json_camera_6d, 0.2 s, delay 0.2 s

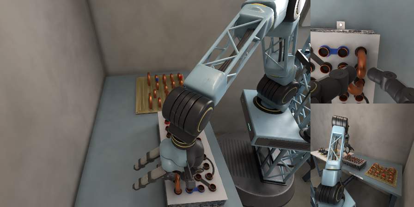R 69 222 563, 0 75 66, -100 4 -4, 16, tips 0 -21 176, 30 124 157, 0 18 178, -30 124 157. Base. Camera 694, -5 -75 -66
{"arm": {"position": [0.069, 0.222, 0.563], "rotation": [0.061, 0.658, -0.751, -0.998, 0.043, -0.043], "gripper": 0.016, "thumb": [0.000, -0.021, 0.176], "index": [0.030, 0.124, 0.157], "middle": [0.000, 0.018, 0.178], "ring": [-0.030, 0.124, 0.157]}, "base": [0.000, 0.000, 0.000]}

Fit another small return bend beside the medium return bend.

{"arm": {"position": [0.068, 0.222, 0.563], "rotation": [0.061, 0.658, -0.751, -0.998, 0.043, -0.043], "gripper": 0.001, "thumb": [0.000, -0.013, 0.176], "index": [0.030, 0.125, 0.157], "middle": [0.000, 0.010, 0.178], "ring": [-0.030, 0.125, 0.157]}, "base": [0.000, 0.000, 0.000]}
